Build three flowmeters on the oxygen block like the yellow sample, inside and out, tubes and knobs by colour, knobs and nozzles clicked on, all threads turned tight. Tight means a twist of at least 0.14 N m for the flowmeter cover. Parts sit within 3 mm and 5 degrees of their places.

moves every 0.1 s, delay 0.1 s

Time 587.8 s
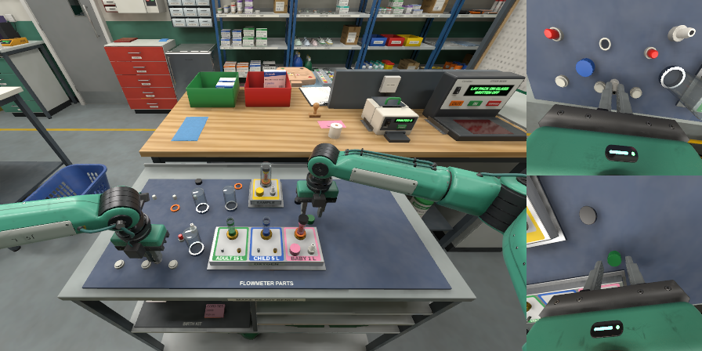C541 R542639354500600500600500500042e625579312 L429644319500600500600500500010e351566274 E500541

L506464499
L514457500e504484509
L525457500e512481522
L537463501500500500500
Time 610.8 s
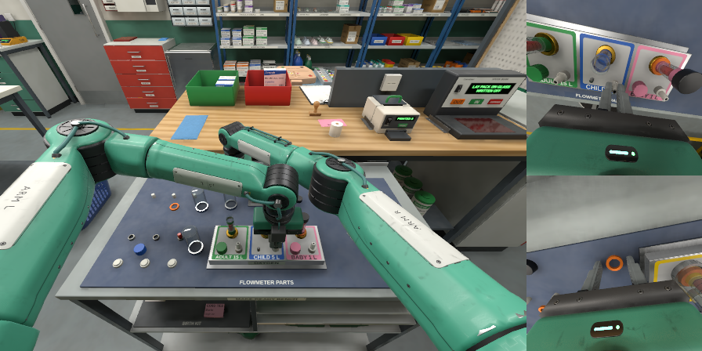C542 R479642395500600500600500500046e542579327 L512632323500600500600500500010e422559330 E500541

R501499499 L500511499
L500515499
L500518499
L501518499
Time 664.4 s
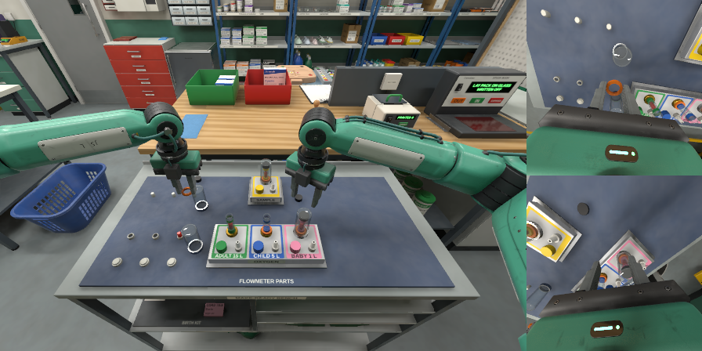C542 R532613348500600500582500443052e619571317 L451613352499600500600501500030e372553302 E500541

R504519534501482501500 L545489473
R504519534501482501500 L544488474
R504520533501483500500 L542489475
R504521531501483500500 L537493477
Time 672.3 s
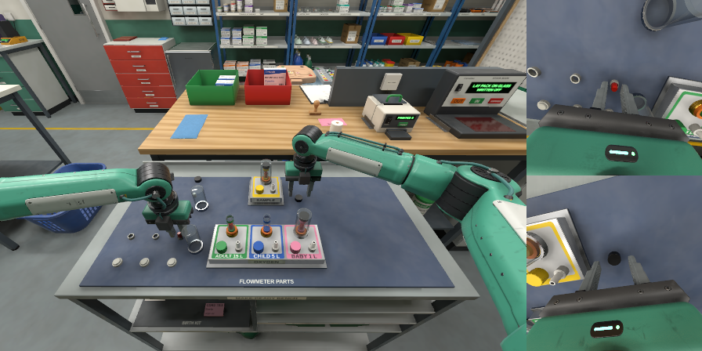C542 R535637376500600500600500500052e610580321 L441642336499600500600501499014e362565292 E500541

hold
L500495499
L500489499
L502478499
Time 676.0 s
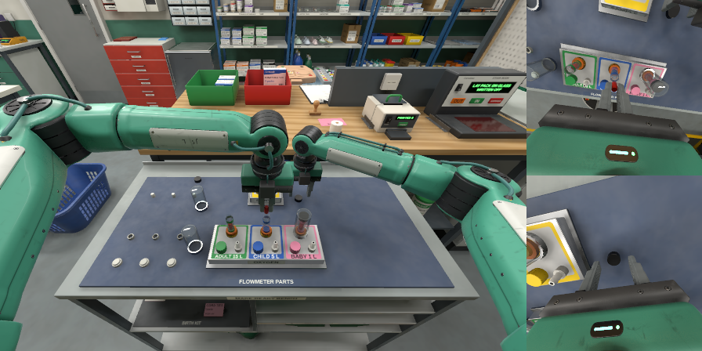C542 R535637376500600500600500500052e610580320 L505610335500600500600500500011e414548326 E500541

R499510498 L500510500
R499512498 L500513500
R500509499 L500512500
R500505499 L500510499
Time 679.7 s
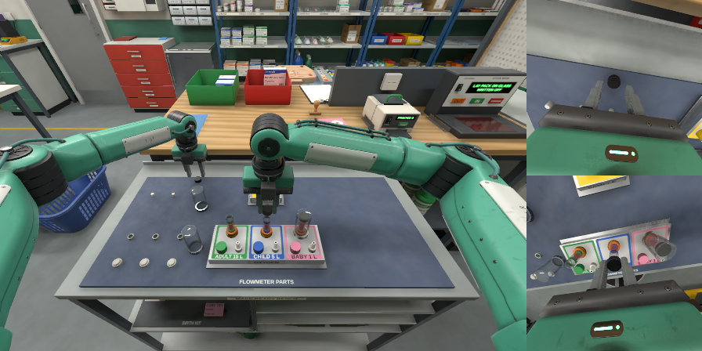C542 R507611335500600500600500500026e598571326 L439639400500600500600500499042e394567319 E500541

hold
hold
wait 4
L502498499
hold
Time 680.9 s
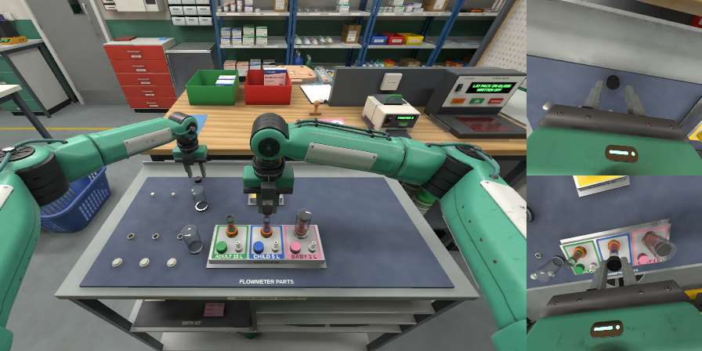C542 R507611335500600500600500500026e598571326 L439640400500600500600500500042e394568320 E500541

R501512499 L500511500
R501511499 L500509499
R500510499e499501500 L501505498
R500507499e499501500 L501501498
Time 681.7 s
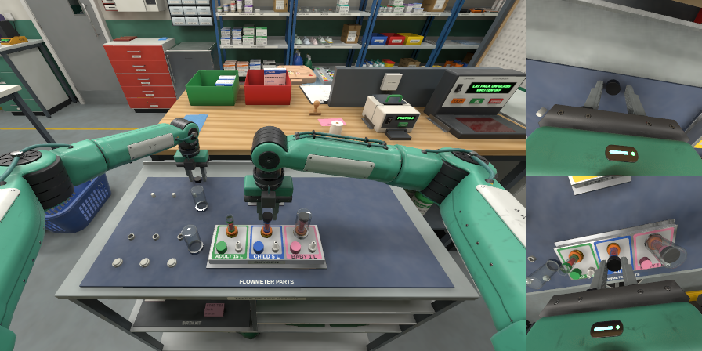C542 R507617335500600500600500500026e599573326 L439645400500600500600500500042e395571320 E500541

R500500499500500500516 L501499499500500500478
hold
hold
L500498499
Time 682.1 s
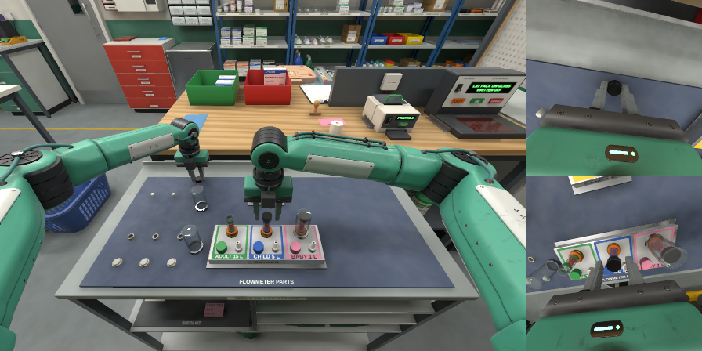C542 R507618335500600500600500500042e599574326 L439645400500600500600500500026e395571320 E500541

R501498499 L500497499
R501493499 L500491499500500501492
R502487499 L502483497
R510481497e500497499 L506470490e497484499
R521479496e518490494 L511461482e493478496
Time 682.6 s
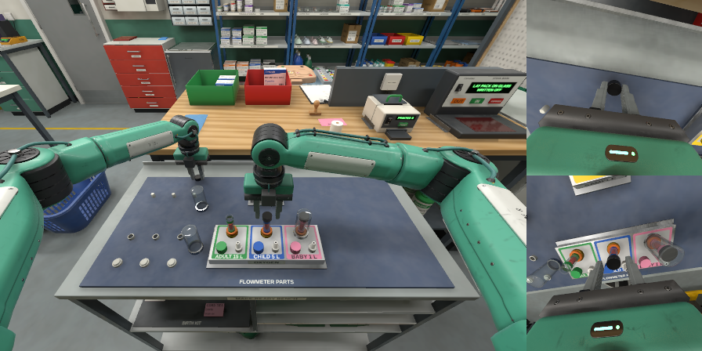C542 R507614335500600500600500500042e600572326 L440640400499600500600501500026e394566319 E500541

R535480494 L517460472
R545481493 L523465463
R550482492 L526471459
R550483492 L527475458
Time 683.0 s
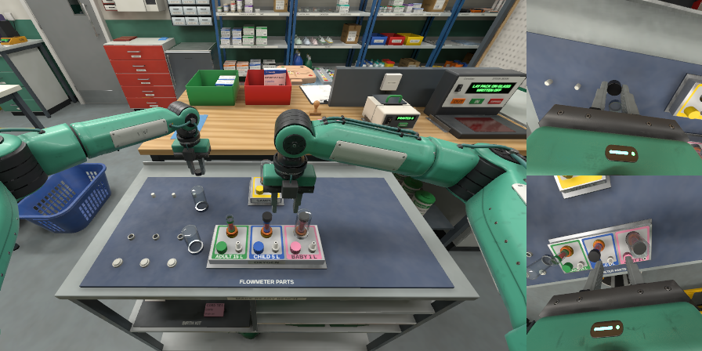C542 R520607333499600500600501500042e611568321 L446626389500600501600500500026e389560316 E500541

R549483493 L527479456
R549483493 L528481455
R549483492 L529483454
R548485492e536492467 L529484454500500500500e501488499
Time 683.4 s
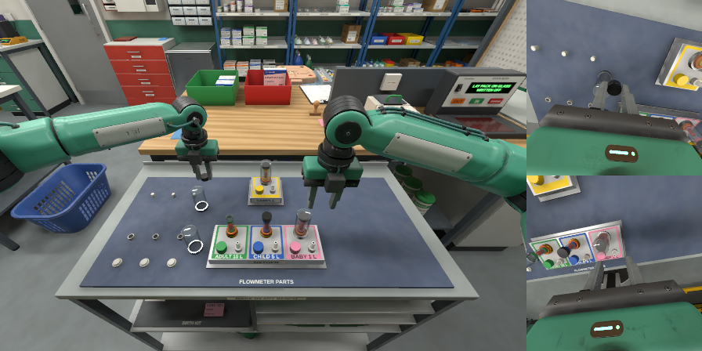C542 R541600330499600500600501500042e630566309 L458617371500600500600500500026e385555314 E500541

R542491493 L529485454
R534498494 L529486453
R521504497 L528487454
R509508498 L527490457
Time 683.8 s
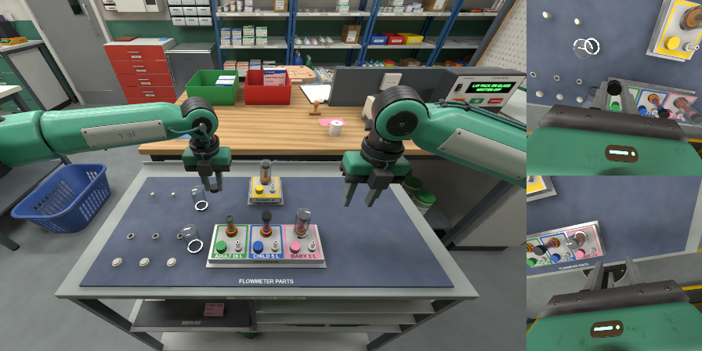C541 R559596328499600500600501499042e644564296 L470610352499600501600501500026e386550314 E500541

R502506499 L522498464
R500501499 L516507473
L509511485e505502504
L503512494
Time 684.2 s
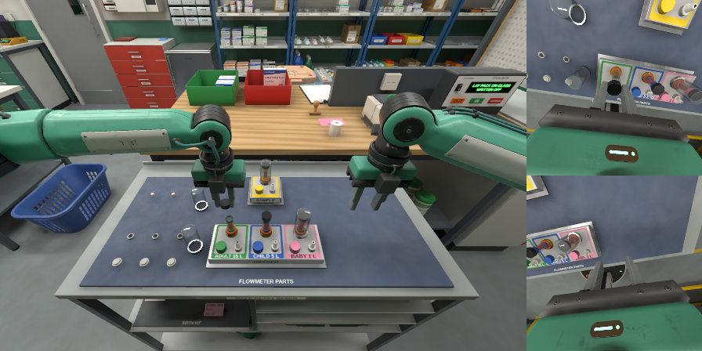C541 R562598328499600499600501499042e645565294 L480609337499600500600501500026e390548316 E500541

L500507499
hold
hold
hold
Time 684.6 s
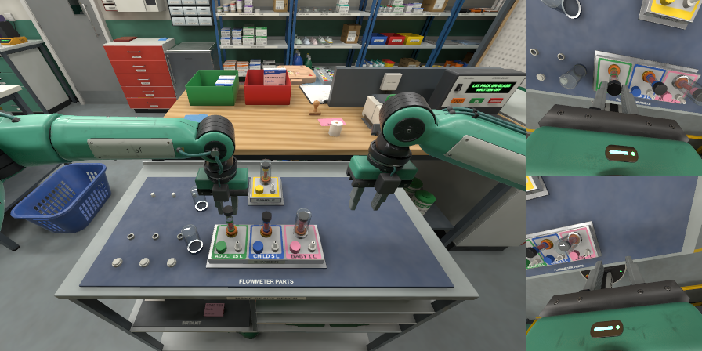C541 R562598328500600500600500499042e645565294 L481613335500600500600500500026e391549317 E500541

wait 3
R499500499 L498500499
hold
R499499499
hold
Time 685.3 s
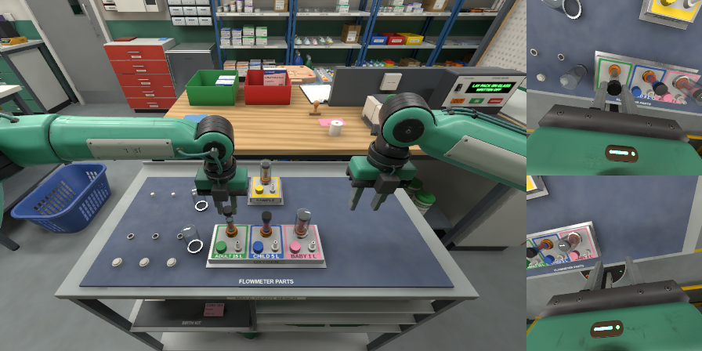C541 R561598328500600500600500499042e645565294 L480613335500600500600500500026e390549317 E500541

hold
R499499499 L499504500
L499509500
L499511500
L499511499
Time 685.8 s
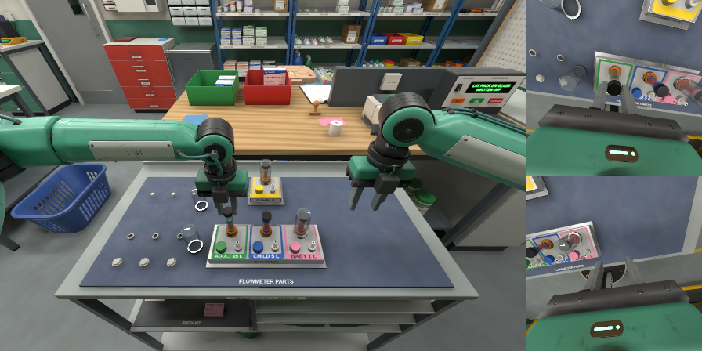C541 R561598328500600500600500499042e645565294 L480615336500600500600500500026e390550317 E500541

L499509499
L500507499
L500504499
hold
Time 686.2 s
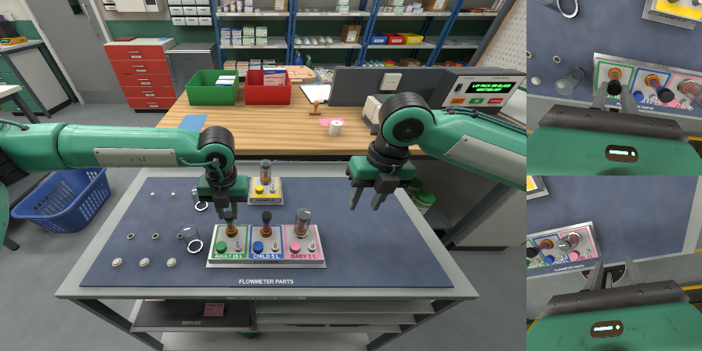C541 R561598328500600500600500499042e645565294 L480619336499600500600501500026e390553317 E500541

hold
L499499499
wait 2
L500499499
L500499499500500500532
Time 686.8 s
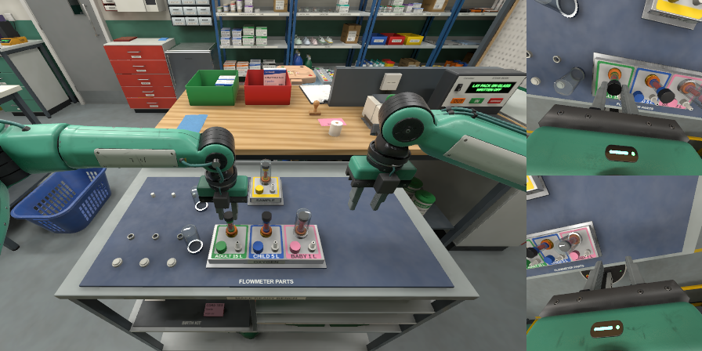C541 R561598328500600500600500499042e645565294 L480619336499600500600500500026e390553317 E500541

hold
hold
hold
L499498499
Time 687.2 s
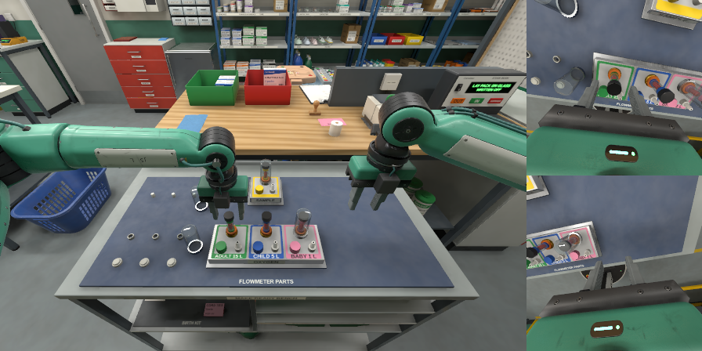C541 R561598328500600500600500499042e645565294 L480619336499600500600501500058e391553317 E500541

L499493499
L496488498501500499500
L489485496
L479486493
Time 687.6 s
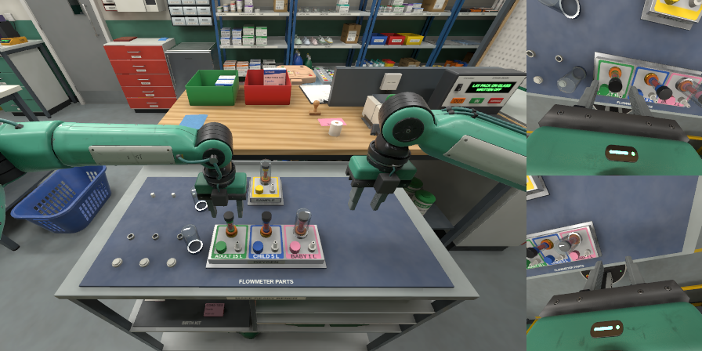C542 R561598328500600500600500499042e645565294 L479616335500600500600500500058e389552316 E500541

L467491489
L458496487
L455499486e463500468
L460503487500500501500e469502471
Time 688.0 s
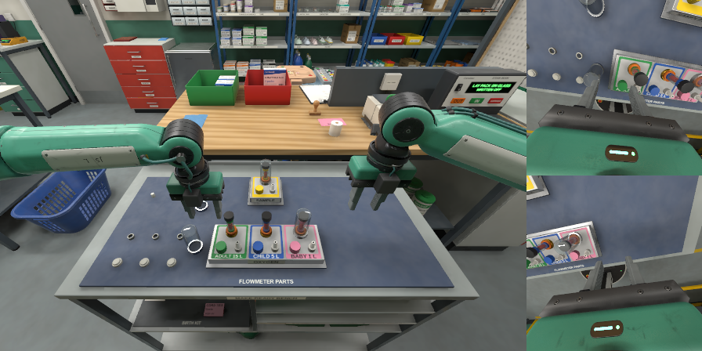C541 R561598328500600500600500499042e645565294 L465613331501600500600499500058e377551308 E500541

L472510491
L484516495
L494515498
L499510499
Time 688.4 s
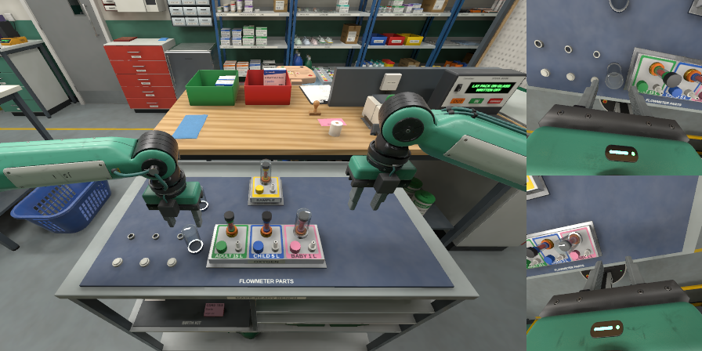C541 R561598328500600500600500499042e645565294 L454617328500600500600500500058e367553298 E500541

L500504499
hold
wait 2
L500500499
hold
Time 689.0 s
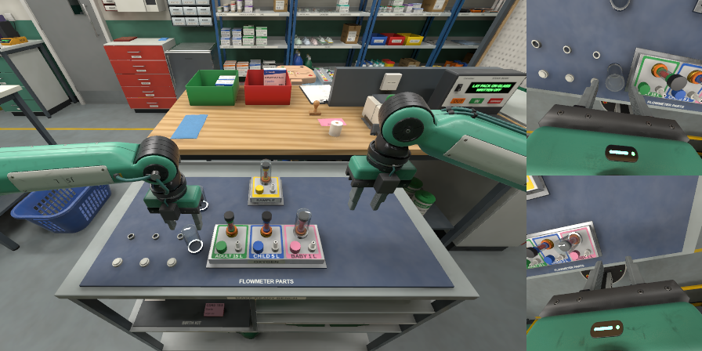C541 R561598328500600500600500499042e645565294 L454619328500600500600500500058e367555298 E500541

hold
hold
L501505499
L501513499
L501522499
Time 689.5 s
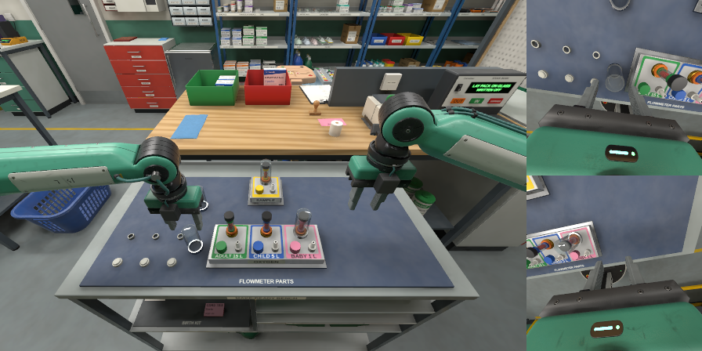C541 R561598328500600500600500499042e645565294 L454620328500600500600500500058e367555298 E500541

L501527499
L500522500
L500514499
L500506499
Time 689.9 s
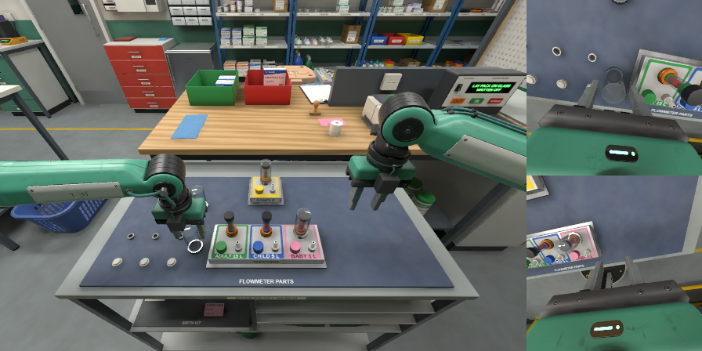C541 R561598328500600500600500499042e645565294 L455631328500600500600500500058e368560299 E500541

hold
hold
hold
L500499499500500500477
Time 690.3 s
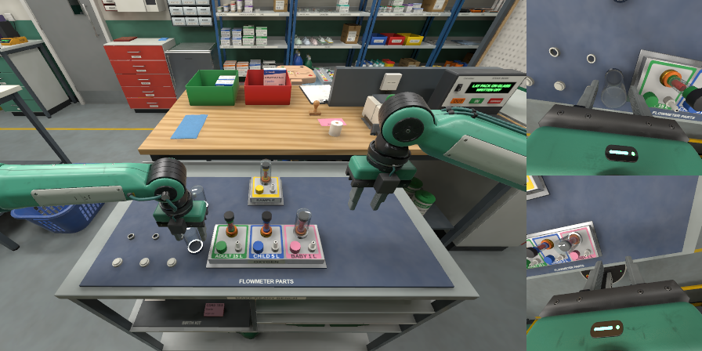C541 R561598328500600500600500499042e645565294 L455632328500600500600500499058e368561299 E500541

hold
hold
hold
L500498499
L500497499500499500494
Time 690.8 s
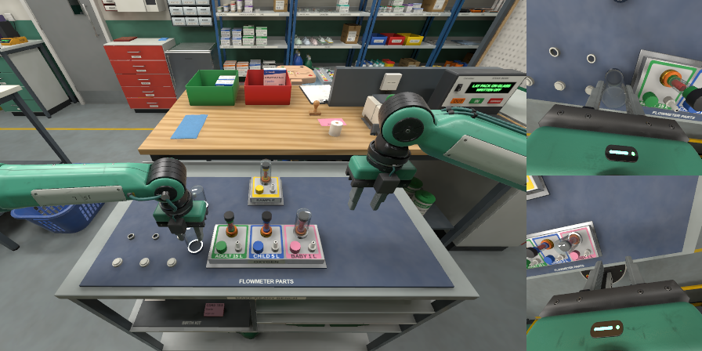C541 R561598328500600500600500499042e645565294 L455632328500600500600500499039e368561299 E500541

L500495499500496500500
L500492499500492500500e499493500
L500488499500489500500
L501485499500487500500
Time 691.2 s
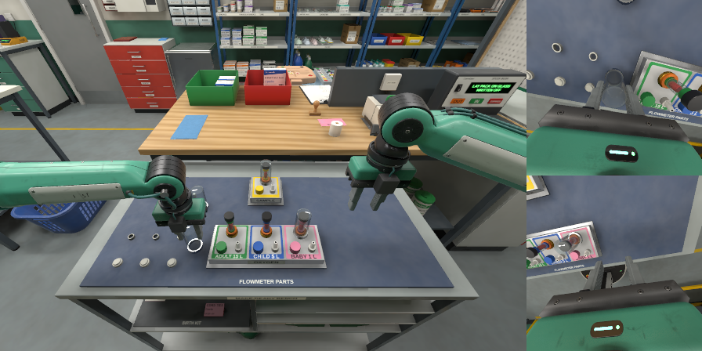C541 R561599328500600500600500499042e645566294 L455630328500600500600500508039e368561299 E500541

L502483499500486499500
L503480500500485499500
L505478500500484500500
L507477501500483500500
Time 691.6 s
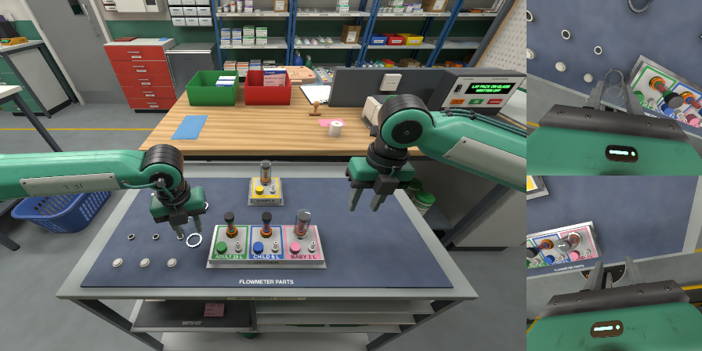C541 R561599328500600500600500499042e646565294 L456623328500600500596500529039e368558299 E500541

L509477502500483500500
L510478502500483500500
L512479502500482500500
L513480502500482500500e512487509
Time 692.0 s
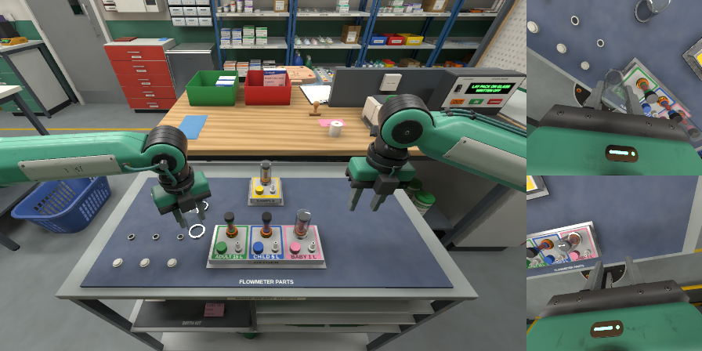C541 R561599328500600500600500499042e645565294 L460614329500600500585500553039e371553302 E500541

L514480503500482500500e512486509
L514480504501481499500e513486508
L515481504501481499500
L515483503500482500500
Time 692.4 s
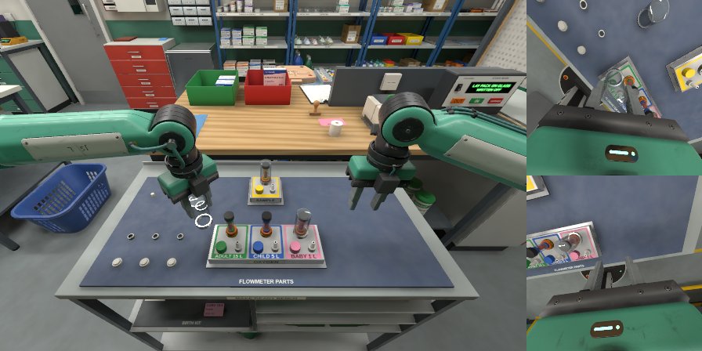C541 R561598328500600500600500499042e645565294 L466605331500600500567500575039e376546305 E500541

L515483503500482500500
L516484503500482500500
L515485503500482499500
L514487503500482499500
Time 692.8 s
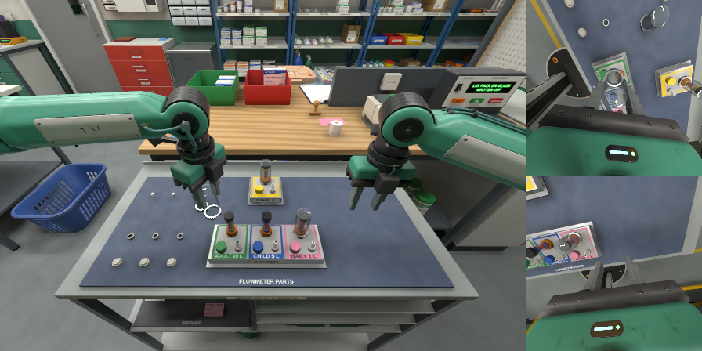C541 R561598328500600500600500499042e645565294 L473598333500600500544500590039e382542309 E500541

L513490503500482499500
L512492502500483500500
L510495502501484500500
L508499502501485500500
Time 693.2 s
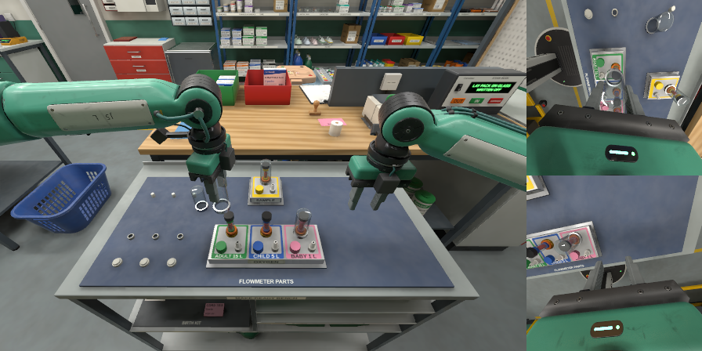C541 R561598328500600500600500499042e645565294 L478594335500600500519500598039e388538312 E500541

L506503501500485500500e507495503
L503506500500486499500
L501507499500487499500
L500507499500489500500
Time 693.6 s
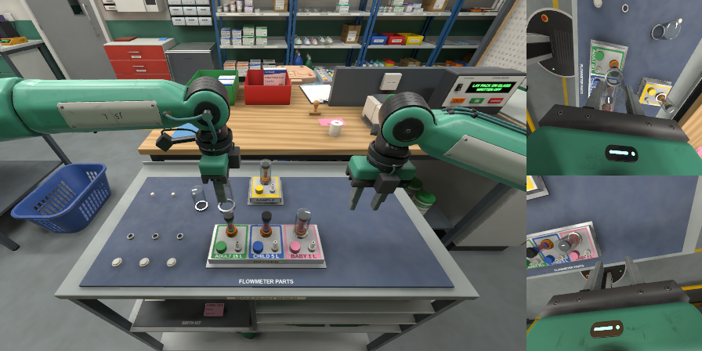C541 R561598328500600500600500499042e645565294 L480596335500600500497500600039e390536313 E500541

L500506499500492500500
L500504499
hold
L499500499
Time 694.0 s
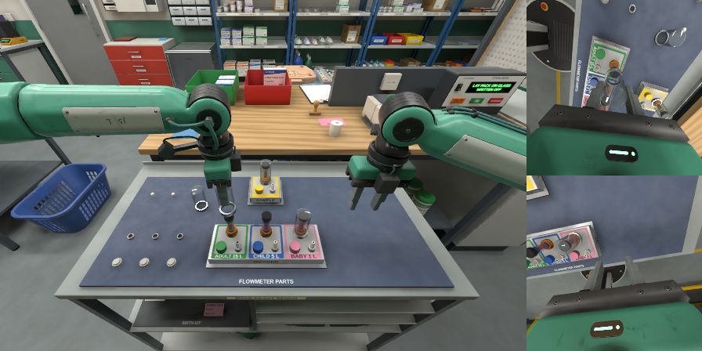C541 R561598328500600500600500499042e645565294 L481598335500600500488500599039e390537314 E500541

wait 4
L499504499
L499510499
L499513499
L500513500
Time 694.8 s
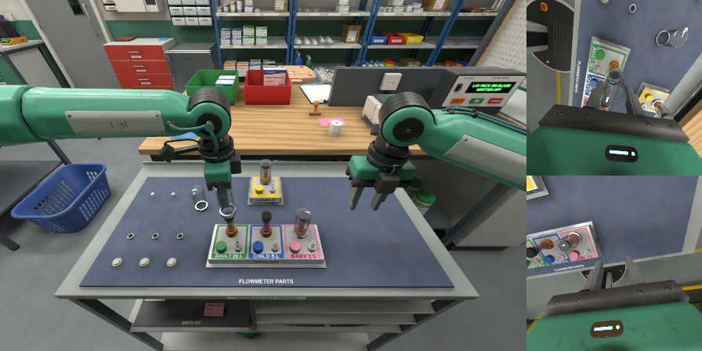C541 R561598328500600500600500499042e645565294 L480601336500600500488500599039e390539314 E500541

L500516499
L500522499
L499528499
L499531500
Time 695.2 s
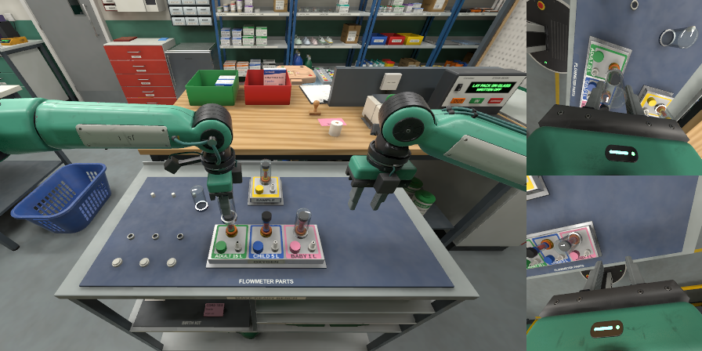C541 R561598328500600500600500499042e645565294 L480609336500600500488500599039e391543315 E500541

L499525500e503511504
L500518499
L500511499
L500508499
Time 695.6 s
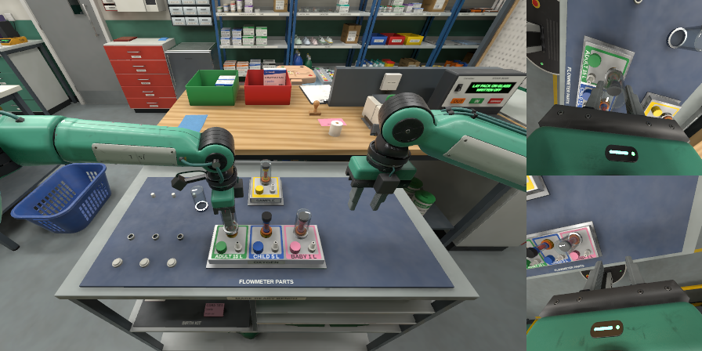C542 R561599328500600500600500499042e645565294 L480620336500600500488500599039e391548317 E500541

L499504499
hold
hold
L499502499501522501500
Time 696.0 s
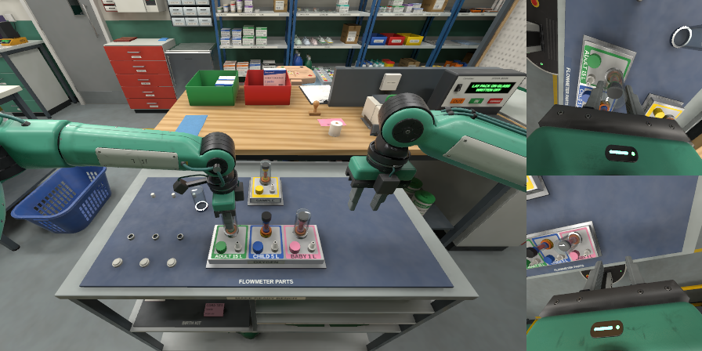C541 R561599328500600500600500499042e645565294 L480622336500600500488501599039e391549317 E500541

L499502499501545501500
L499502499501555501500
L499502500501556501500e502502501
L499502500501556501500
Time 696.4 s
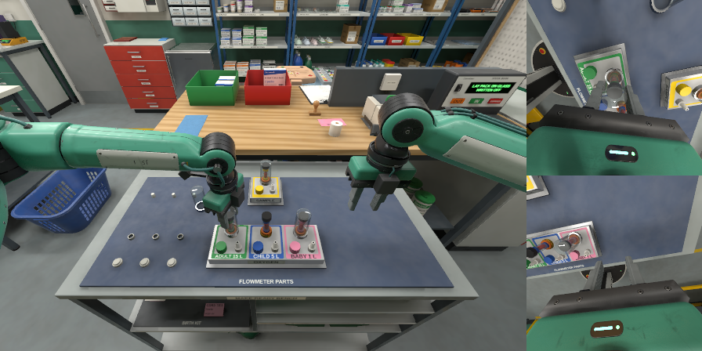C541 R561599328500600500600500499042e645565294 L481622336500600499548500587039e391551317 E500541

L499502500501554501500
L499502500501541501500
L499502500501527501500
L499501500501521501500
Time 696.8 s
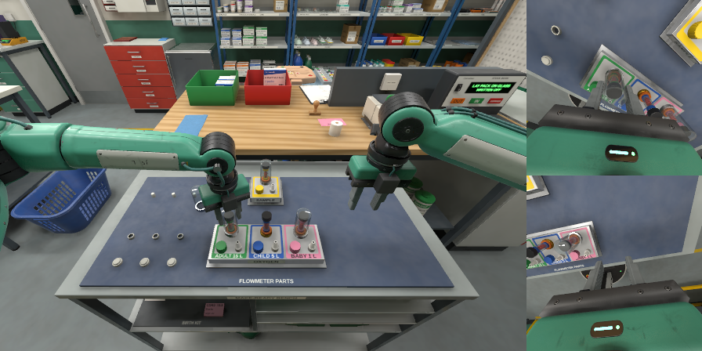C541 R561598328500600500600500499042e645565294 L481622336500600500592500538039e391551318 E500541

L499501500501519500500
L499501500501519501500e502499501
L499501500501521501500
L499502500501534501500
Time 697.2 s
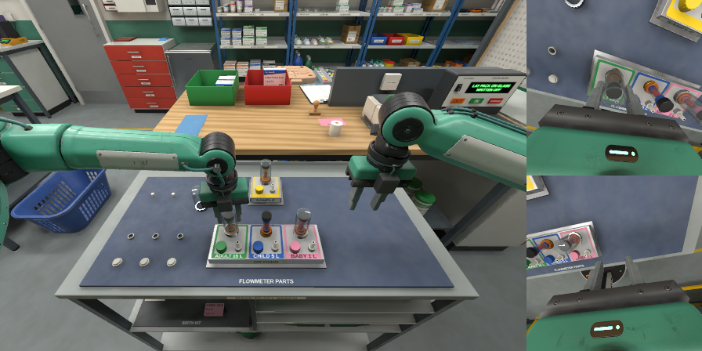C541 R561598328500600500600500499042e645565294 L480622336500600500599500510039e391552317 E500541

L499502500501548501500
L499502500501555501500e502502501
L499502500501556501500
L500502500501556501500
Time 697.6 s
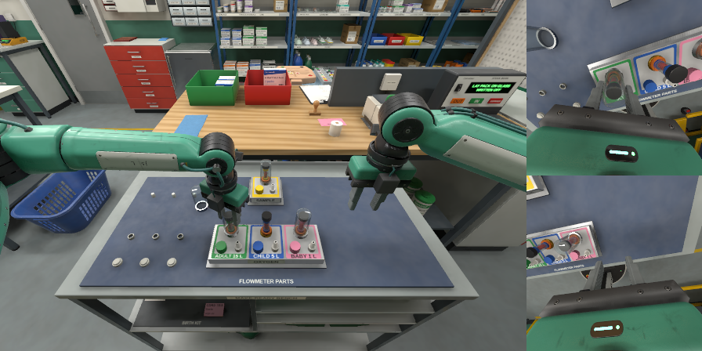C541 R561598328500600500600500499042e645565294 L480622336501600499583499444039e391552317 E500541

L500502500501552501500
L500501500501533501500
L500501500501513501500
hold
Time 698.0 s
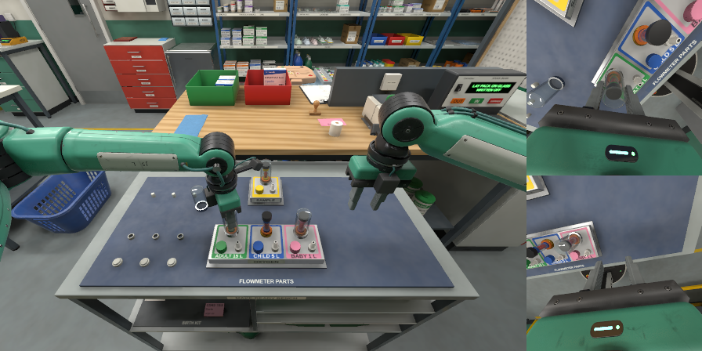C541 R561598328500600500600500499042e645565294 L480622336501600499537499407039e391554317 E500541

hold
L500499499500500500500
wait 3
L500499499500500500511
hold
hold
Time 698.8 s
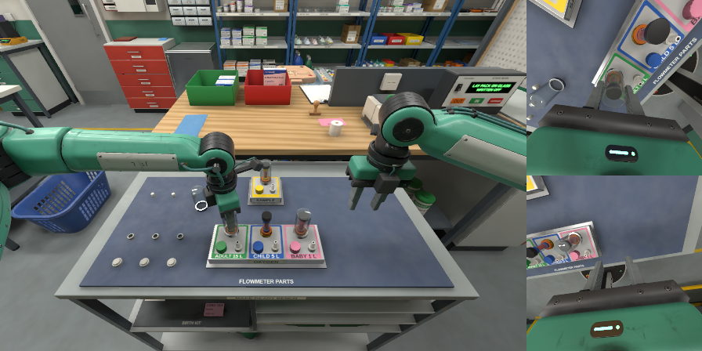C541 R561598328500600500600500499042e645565294 L480622336501600499536499407045e390554317 E500541

hold
L499500499500499500500
L499500500501481501500
L499501500501459501500
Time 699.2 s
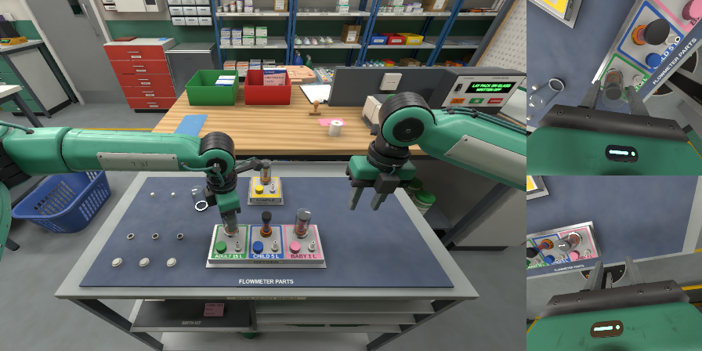C541 R561598328500600500600500499042e645565294 L480622335501600499537499407050e390554317 E500541

L500501499501447500500e502499501
L499500499500445499500
L499499499500444499500
L499499499500444499500e501497500
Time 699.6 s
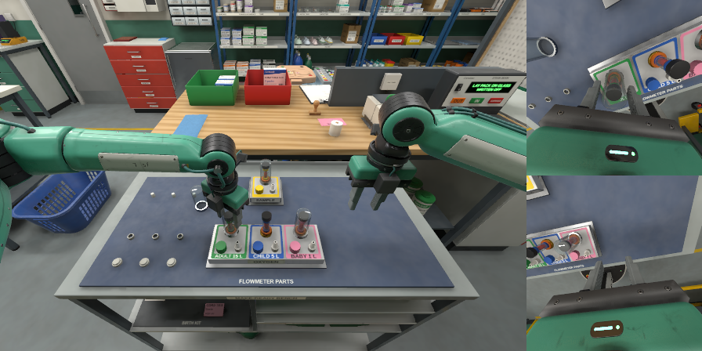C541 R561598328500600500600500499042e645565294 L480623336500600500588500453050e391553317 E500541

L500500499500444499500
L500499499500444499500
L499499499500444500500
L499499499500444500500e503496501
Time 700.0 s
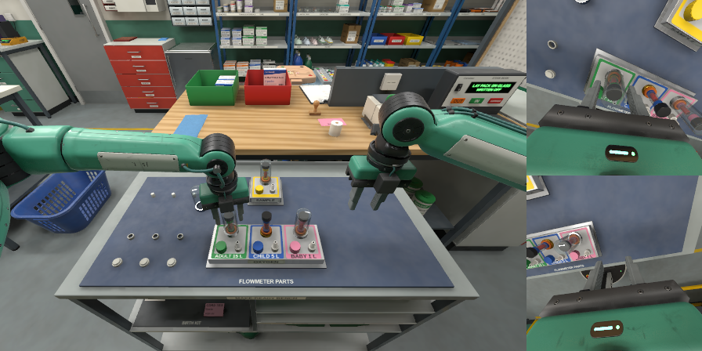C541 R561598328500600500600500499042e645565294 L480623336500600500594500533050e391553317 E500541

L500500499501444499500
L500499499501444499500
L499499499500444499500e502497500
L499499499500444499500
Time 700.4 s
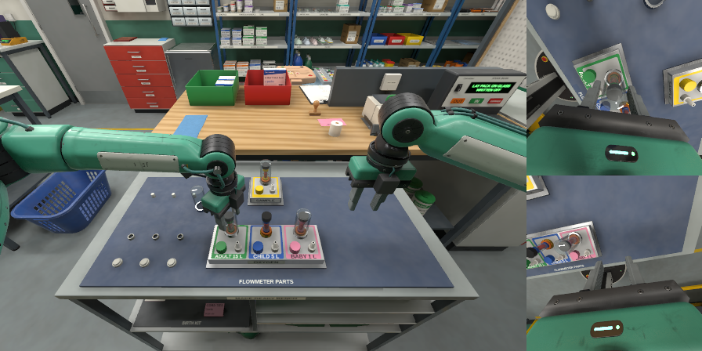C541 R561599328500600500600500499042e645565294 L480623336500600500539500592050e391552317 E500541

L500499499500444499500
L500499499500444499500
L500500499500444500500e502497501
L500500499500444500500
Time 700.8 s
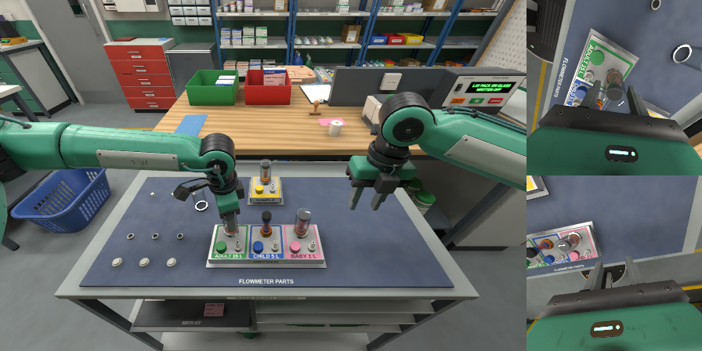C541 R561598328500600500600500499042e645565294 L480623336500600500457500590050e391551317 E500541

L500499499500444500500
L499499499500444499500e501497500
L499499499501444499500
L499499498501444500500
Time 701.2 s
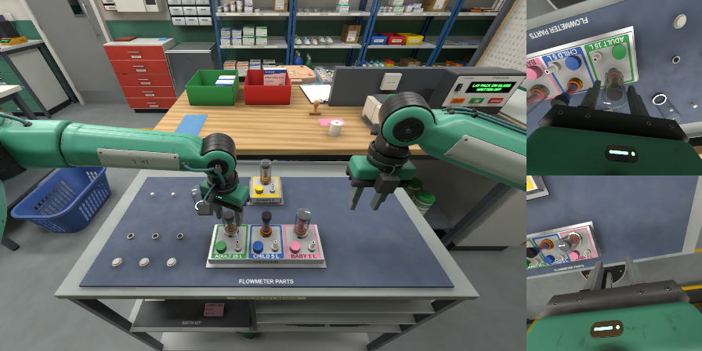C542 R561598328500600500600500499042e645565294 L480623336500600500404500529050e391549317 E500541

L500499498500445500500e503497501
L500499499500445499500
L500500499500444499500
L499500499500444499500e502496500
